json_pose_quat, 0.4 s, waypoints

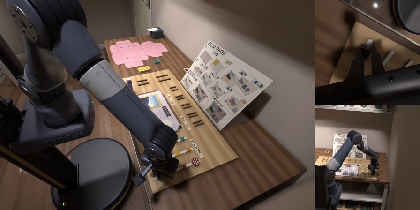R 382 -380 51, 0 0 -100, -71 71 0, 16. Base. Camera 307 -550 594, 25 65 -72, 94 -35 1
{"arm": {"position": [0.382, -0.380, 0.051], "rotation": [0.000, -0.384, 0.923, 0.000], "gripper": 0.016}, "base": [0.000, 0.000, 0.000]}

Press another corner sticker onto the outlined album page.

{"arm": {"position": [0.434, -0.245, 0.075], "rotation": [-0.001, -0.165, 0.986, 0.002], "gripper": 0.012}}
